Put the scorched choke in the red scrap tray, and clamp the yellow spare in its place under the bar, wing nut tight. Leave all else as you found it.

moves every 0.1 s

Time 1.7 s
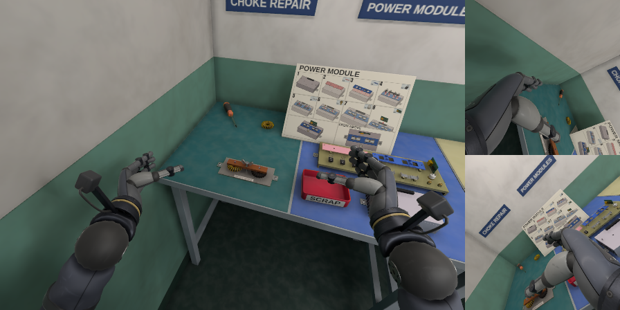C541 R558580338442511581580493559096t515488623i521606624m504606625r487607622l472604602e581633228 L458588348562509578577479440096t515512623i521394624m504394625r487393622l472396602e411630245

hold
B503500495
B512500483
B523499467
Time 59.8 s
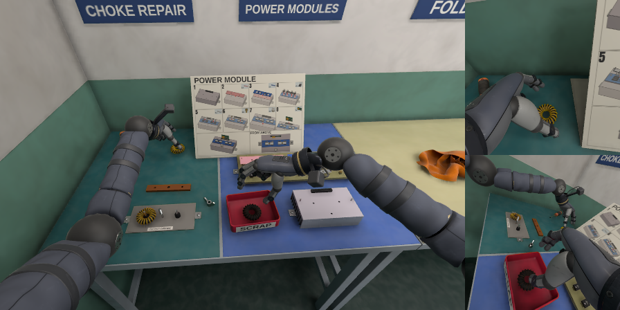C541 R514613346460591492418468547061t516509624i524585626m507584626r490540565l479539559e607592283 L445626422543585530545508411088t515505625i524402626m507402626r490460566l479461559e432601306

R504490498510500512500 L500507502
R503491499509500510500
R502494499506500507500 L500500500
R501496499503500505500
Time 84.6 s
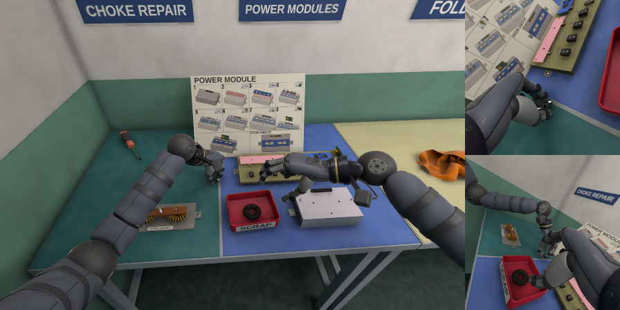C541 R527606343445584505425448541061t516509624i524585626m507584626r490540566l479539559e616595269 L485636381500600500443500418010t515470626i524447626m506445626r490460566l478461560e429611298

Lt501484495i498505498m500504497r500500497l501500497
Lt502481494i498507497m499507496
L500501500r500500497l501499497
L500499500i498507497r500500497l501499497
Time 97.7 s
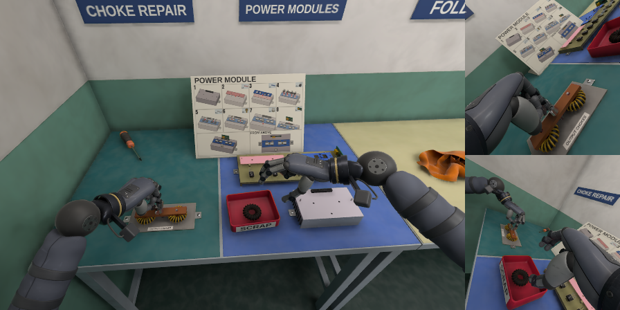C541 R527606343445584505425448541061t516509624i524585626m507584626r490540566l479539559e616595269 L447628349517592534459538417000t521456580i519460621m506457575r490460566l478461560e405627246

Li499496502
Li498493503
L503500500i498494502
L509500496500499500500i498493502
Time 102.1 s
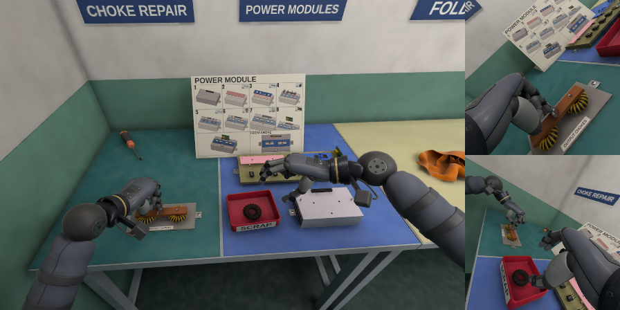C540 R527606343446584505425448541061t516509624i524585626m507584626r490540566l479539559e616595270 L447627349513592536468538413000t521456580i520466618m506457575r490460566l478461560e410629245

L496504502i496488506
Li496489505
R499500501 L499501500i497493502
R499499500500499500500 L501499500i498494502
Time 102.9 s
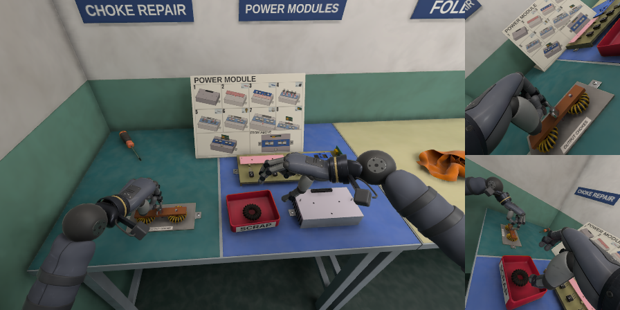C541 R527606343446584505424449540061t516509624i524585626m507584626r490540566l479539559e616595269 L447628350513592536469539413000t521456580i517450625m506457575r490460566l478461560e410629244

R501500499 L508500497
Li501504499
hold
hold
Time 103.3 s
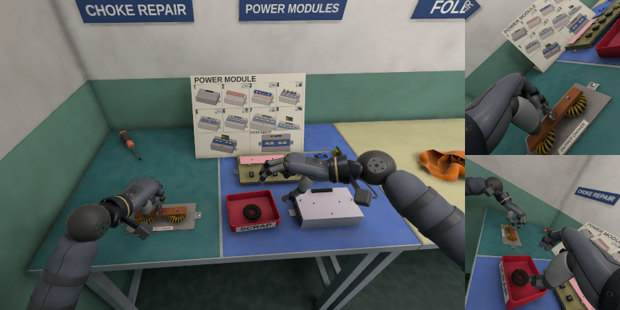C541 R527606343445584505424448540061t516509624i524585626m507584626r490540566l479539559e616595269 L448628349513592536469539413000t521456580i517449625m506457575r490460566l478461560e411629244

Li501505498
L502500497500501500500
L503500497500504500500
L503500497500507500500
L501500497500510500500i501506498
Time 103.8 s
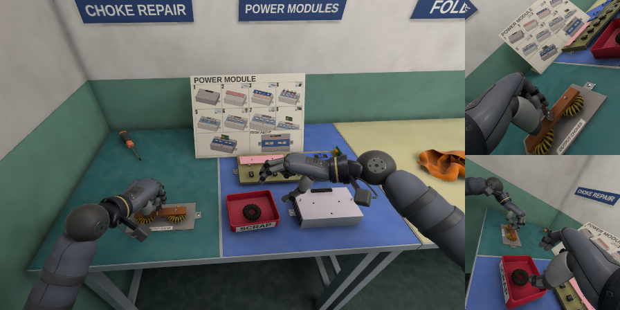C541 R527606343445584505424448540061t516509624i524585626m507584626r490540566l479539559e615595269 L449628349515592535464538415000t521456580i517451625m506457575r490460566l478461560e408628244

L501499497500512500500i500506498
L501499498500512500500i500506498
L501500499500509500500i501506498
L500500500500505500500i500503499
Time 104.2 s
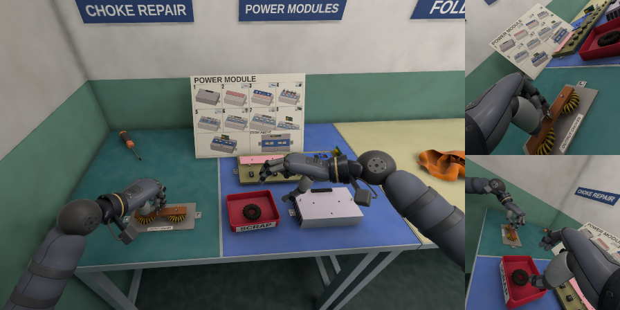C541 R527606343445584505424448540061t516509624i524585626m507584626r490540566l479539559e616595269 L450628348520592532451538422000t521456580i518456623m506457575r490460566l478461560e401624246

Li500501500
hold
Li499500500
Li499500500e503502499
Li500499500e510506499
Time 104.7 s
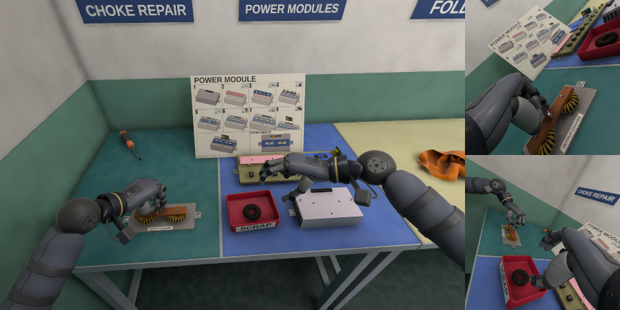C541 R527606343445584505424448540061t516509624i524585626m507584626r490540566l479539559e616595269 L450628348521592532450538422000t521456580i518455623m506457575r490460566l478461560e401624246

Li500499500e514508499
hold
hold
Li499495502
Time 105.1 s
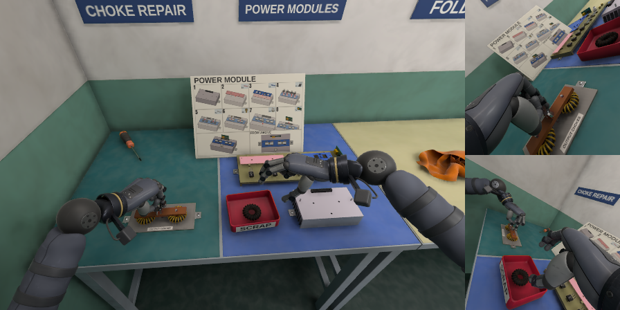C541 R527606343445584505424448540061t516509624i524585626m507584626r490540566l479539559e615595269 L450628348521592532450538422000t521456580i518455623m506457575r490460566l478461560e404626246

hold
Li499497501
hold
L501500499500501500500
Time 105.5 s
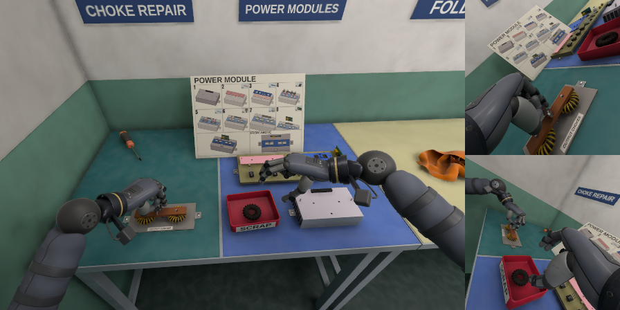C541 R527606343445584505424448540061t516509624i524585626m507584626r490540566l479539559e616595269 L450628348521592532450538423000t521456580i517453624m506457575r490460566l478461560e404626246

L501500498500504500500
L501500497500507500500
L501500497500508500500
L502500497500509500500
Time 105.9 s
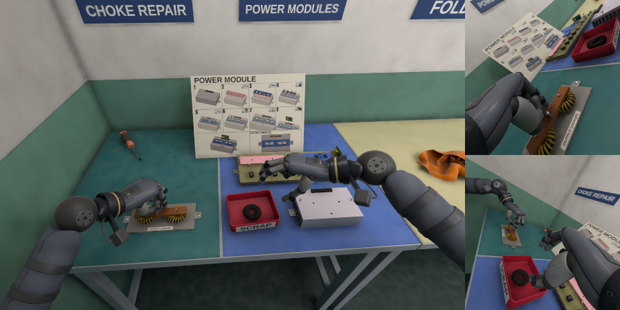C541 R527606343445584505424448540061t516509624i524585626m507584626r490540566l479539559e616595269 L451629347524592530442538428000t521456580i517453624m506457575r490460566l478461560e401624247

L502500496500510500500
L502499496500510500500
L501499497500508499500
L501500498500506499500
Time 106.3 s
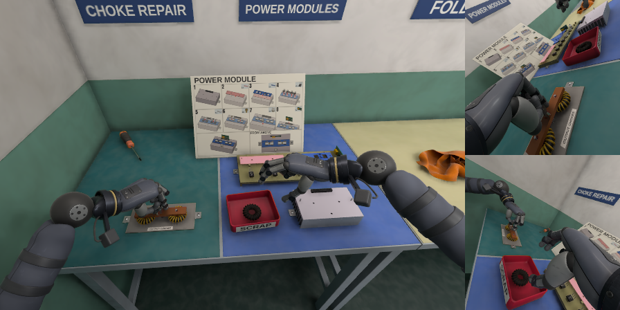C541 R527606343445584505424448540061t516509624i524585626m507584626r490540566l479539559e616595269 L452628345528592526433539436000t521456580i517453624m506457575r490460566l478461560e397621249

hold
hold
Le503502500
Le511508501
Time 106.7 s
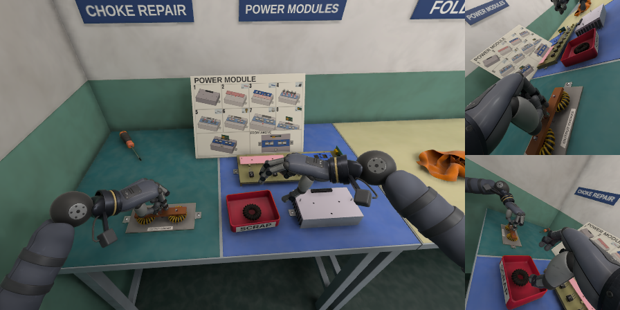C541 R527606343445584505424448540061t516509624i524585626m507584626r490540566l479539559e616595269 L452628345529592526432539437000t521456580i517453624m506457575r490460566l478461560e397621249

Le520513501
Le525515502
Le526513502
hold
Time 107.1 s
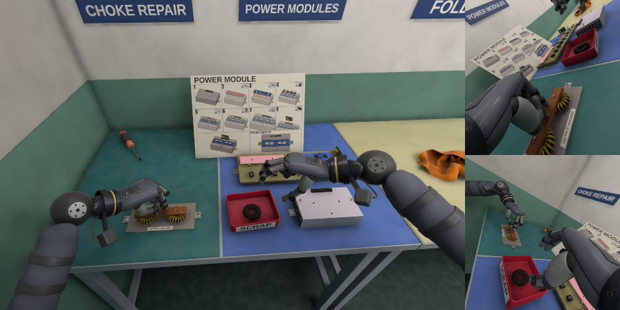C541 R527606343445584505424448540061t516509624i524585626m507584626r490540566l479539559e615595269 L452628345529592526432539437000t521456580i517453624m506457575r490460566l478461560e407627249

hold
hold
hold
L500500499500503500500e500500502
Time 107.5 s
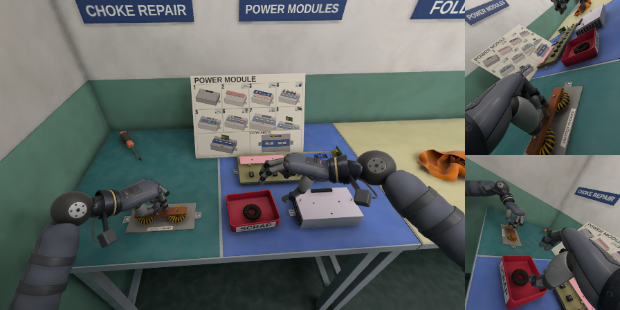C541 R527606343445584505424448540061t516509624i524585626m507584626r490540566l479539559e616595269 L452628345529592526432539438000t521456580i517453624m506457575r490460566l478461560e408628249

L499500497500506500500e498498503
L498500496500508500500
L498500496500509500500
L499500496500509500500
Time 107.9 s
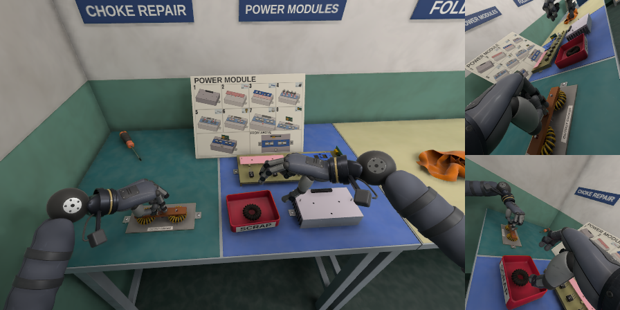C541 R527606343445584505424448540061t516509624i524585626m507584626r490540566l479539559e616595269 L451629343531592523426539445000t521456580i517453624m506457575r490460566l478461560e406626251

L499500496500509500500
L499500496500509500500
L499499497500507500500
L500499498500504500500
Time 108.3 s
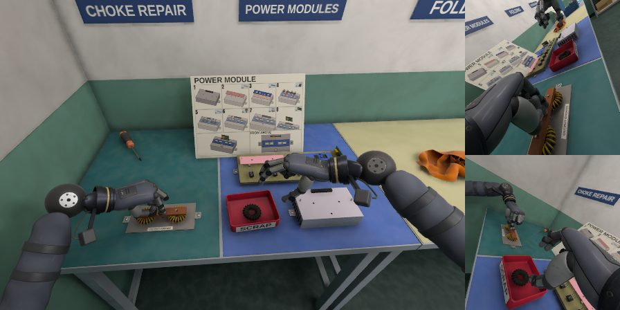C541 R527606343445584505424448540061t516509624i524585626m507584626r490540566l479539559e616595269 L451628341534592519419539455000t521456580i517453624m506457575r490460566l478461560e403625253

hold
hold
L498500499500503500500
L496500499500506500500
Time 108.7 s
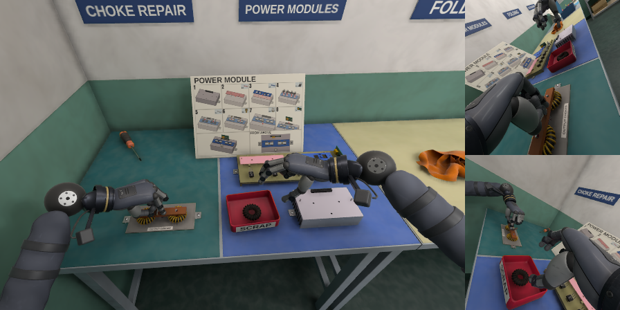C541 R527606343445584505424448540061t516509624i524585626m507584626r490540566l479539559e615595269 L450628341534592518417539459000t521456580i517453624m506457575r490460566l478461560e403624254

L495500499500508500500
L495500499500509500500
L494500498500509500500
L494500498500509500500
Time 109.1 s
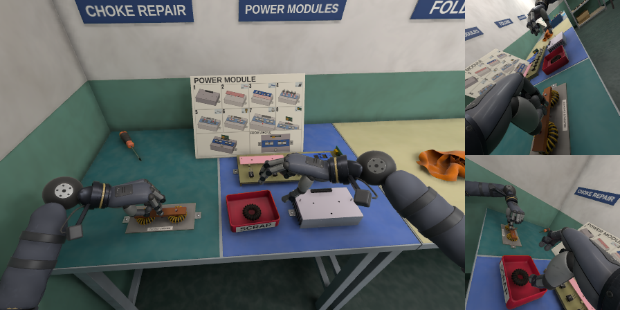C541 R527606343445584505424448540061t516509624i524585626m507584626r490540566l479539559e615595269 L448628340537592513413539470000t521456580i517449625m506457575r490460566l478461560e400622257

L494500498500508500500
L494500499500507500500i501504499
L495500499
hold
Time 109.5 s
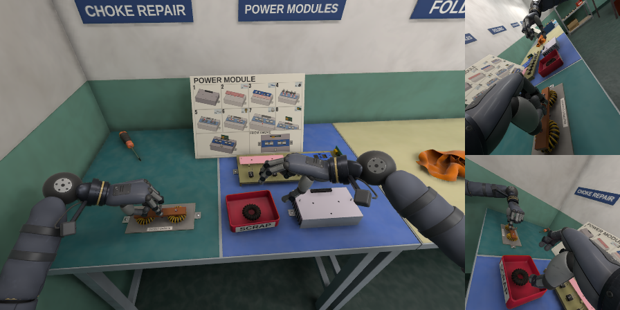C541 R527606343445584505424448540061t516509624i524585626m507584626r490540566l479539559e615595269 L447628340538592510411539478000t521456580i517446626m506457575r490460566l478461560e399621260

hold
L496500500499504501500i501508498
L494500501499509501500
L493500502500511500500i501509497
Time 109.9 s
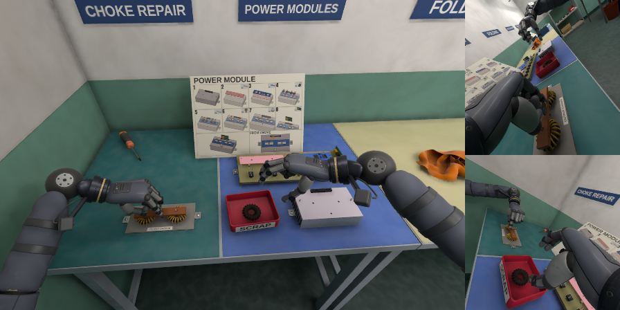C541 R527606343445584505424448540061t516509624i524585626m507584626r490540566l479539559e615595269 L447629340538592506409538485000t521456580i516444627m506457575r490460566l478461560e398619263

L492500502500512500500i501511497
L492500502500512500500i501513496
L492500503500510500500i502515495
Li503518495
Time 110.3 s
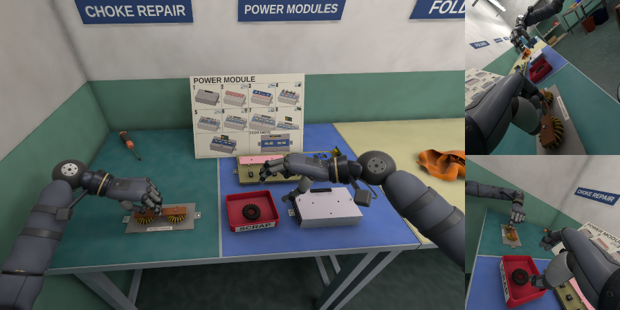C541 R526606343445584505424448540061t516509624i524585626m507584626r490540566l479539559e615595270 L445629340538592500408538500000t521456580i516442627m506457575r490460566l478461560e398616270

L494500502500501500500i503519494
Li503520494
Li503521493
L495500502i504521493
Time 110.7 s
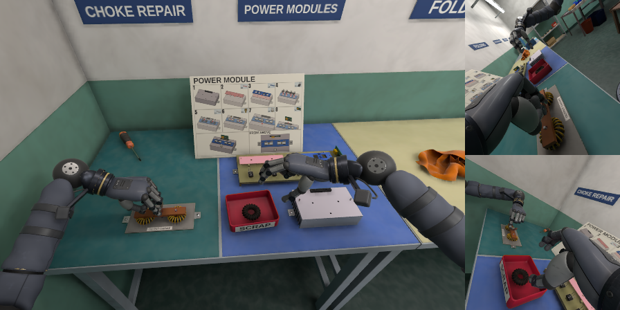C541 R526606343445584505424448540061t516509624i524585626m507584626r490540566l479539559e615595270 L446628340539592500408539501000t521456580i516445627m506457575r490460566l478461560e398616270

L501500501i504520493
L507501500i503521492
L509501498i497520491
L507499498i498515493
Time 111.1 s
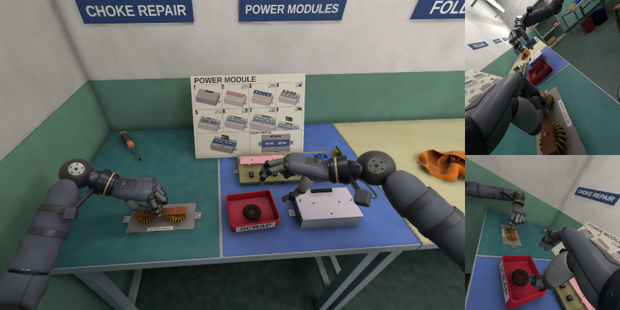C541 R527606343445584505424448540061t516509624i524585626m507584626r490540566l479539559e615595269 L449629340538592500408538501000t521456580i519457623m506457575r490460566l478461560e400617270

L504496499i503513494
R500500500 L501492500i503509495
L500486500501499500500i502508496
R501500499500501500500 L500481501501497500500i502506497
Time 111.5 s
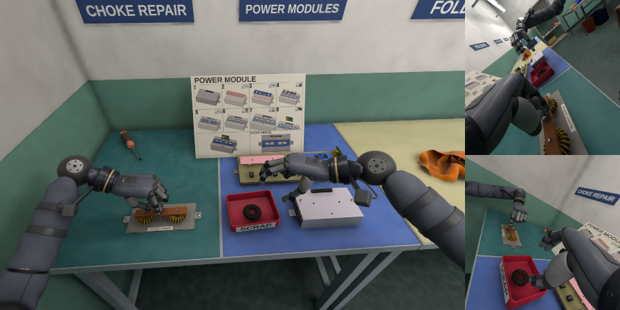C541 R527606343445584505424448540061t516509624i524585626m507584626r490540566l479539559e616595269 L451624340538592501408538500000t521457581i519462620m506457575r490460566l478461560e400617271

L500480502500493499500
R499500500 L500483501500489498500i499496502
L499485502501485497500i499493503
L499486502501484497500i499492503e502508485
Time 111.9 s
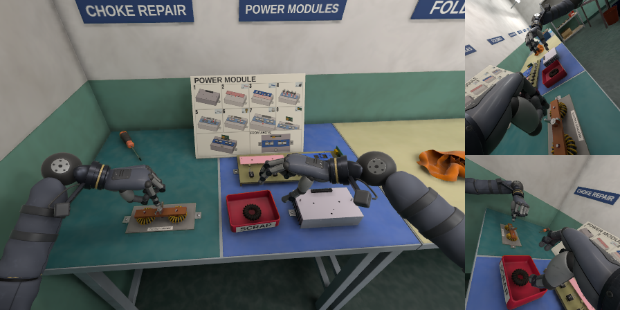C541 R527606343445584505425448541061t516509624i524585626m507584626r490540566l479539559e616595269 L450617341540591507410541486000t521457581i518457623m506457575r490460566l478461560e399617268

L500487502501483497500i499497501
L501488503501483497500i500498501
L500488503501483497500
L500487503501483497500i500498501
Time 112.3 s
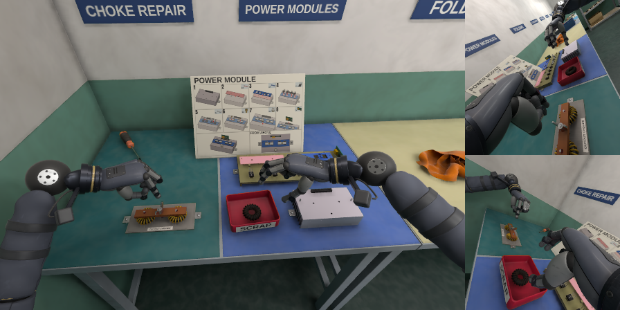C541 R527606343445584505425448541061t516509624i524585626m507584626r490540566l479539559e616595269 L450611343541589520420545461000t521456580i518453624m506457575r490460566l478461560e400620262

L500488502501484498500
L501489502501486498500
L501492502501489498500
L500495501501493499500
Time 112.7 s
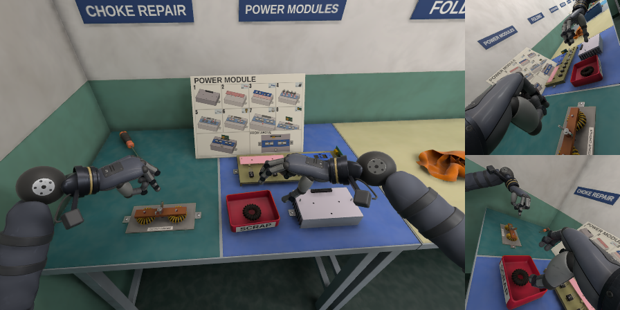C541 R527606343445584505425448541061t516509624i524585626m507584626r490540566l479539559e616595269 L451607344538588529430548448000t521456580i518453624m506457575r490460566l478461560e401622258

L500498500
hold
hold
Lt500500502i499496501
Lt499501515i498482504m500499511r500501505l500501501
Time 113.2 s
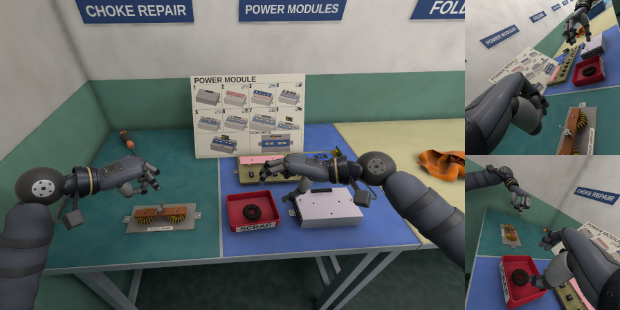C541 R527606343445584505425448541061t516509624i524585626m507584626r490540566l479539559e616595269 L451606344538588530430548447000t521456582i517452625m506457575r490460566l478461560e401623257

Lt497517536i498466504m499491531r499498527l501503514
Lt495545541i502452501m498462547r498471551l499490538
Lt495554526i503457496m498441537r498443548l495456546
Lt497538507i504473496m499448517r499443527l494434526
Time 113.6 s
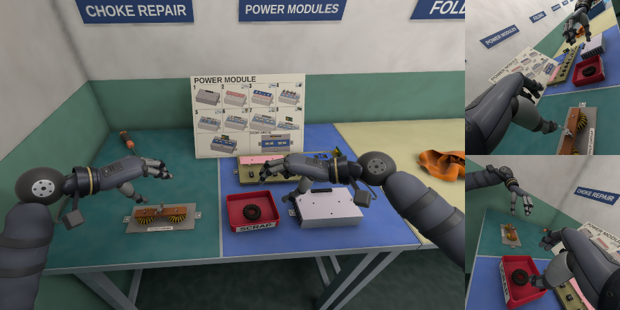C541 R527606343446584505425448541061t516509624i524585626m507584626r490540566l479539559e616595269 L451606344538588530430548447080t515502625i518403627m504411626r488421622l475437608e402623257

Lt499517498i503487497m500472502r500466506l496450505
Lt500505498i502494498m500490499r500484498l498475493
Lt500503499m500497500r500490498l500491496
Ll500495497
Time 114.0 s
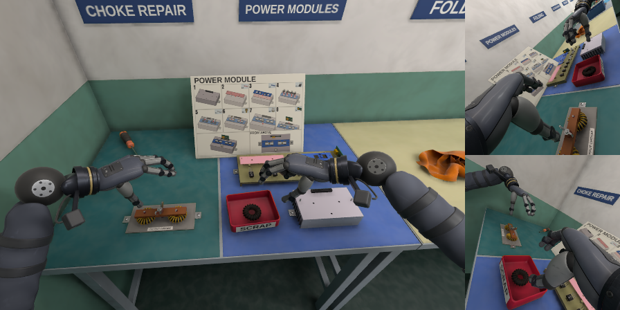C541 R527606343446584505425448541061t516509624i524585626m507584626r490540566l479539559e616595269 L451606344538588530430548447096t515512623i521397625m504394625r488395622l472396603e402623257

hold
hold
hold
hold
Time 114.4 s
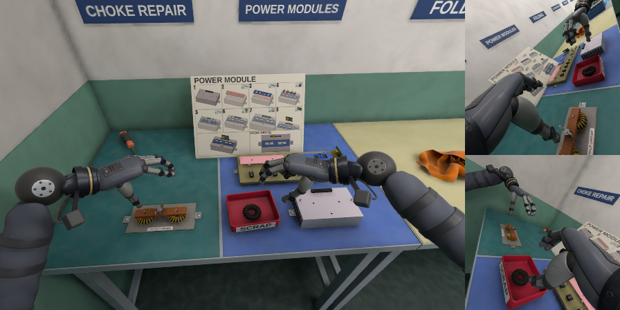C541 R527606343446584505425448541061t516509624i524585626m507584626r490540566l479539559e616595269 L451606344538588530430548447096t515512623i521398625m504393625r488393622l473399604e402623257

hold
hold
hold
hold
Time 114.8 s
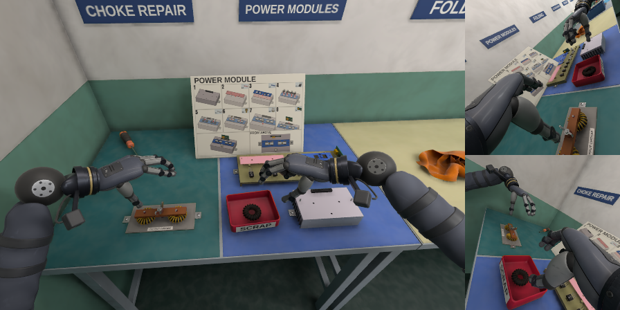C541 R527606343446584505425448541061t516509624i524585626m507584626r490540566l479539559e616595269 L451606344538588530430548447096t515512623i521398625m504393625r488393622l473399604e402623257

hold
hold
hold
hold
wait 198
done
